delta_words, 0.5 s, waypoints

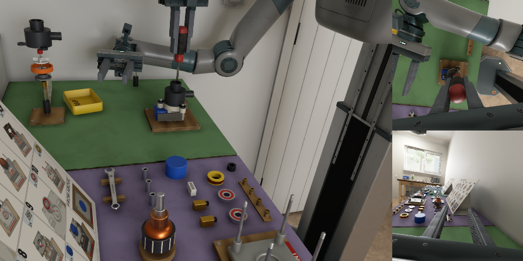R -185 332 852, 5 0 -100, -100 0 -5, 50. L -19 272 972, 0 100 0, 85 0 53, 29. Base. Camera 484, 5 48 88, 100 -10 0

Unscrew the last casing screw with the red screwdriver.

R right 0 L right 1 down 6 away 1 ccw 76 close 27 B500500500
